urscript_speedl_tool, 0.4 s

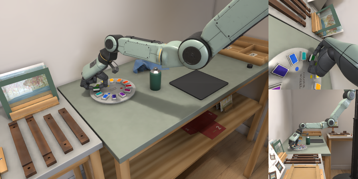R -207 503 834, 2 96 29, -100 4 -9, 12, tips 22 34 129, 23 77 130, 8 52 82, -13 50 72. Base. Camera 530, -2 53 85, 100 5 0

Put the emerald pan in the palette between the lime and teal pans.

speedl(in_tool([0.003, 0.000, 0.016, -0.01, 0.00, -0.02]), a=5)
rq_move(236)
set_thumb([0.000, 0.000, 0.000])
set_index([0.000, 0.000, 0.000])
set_middle([0.000, 0.000, 0.000])
set_ring([0.000, 0.000, 0.000])
set_base([0.000, 0.000, 0.000])
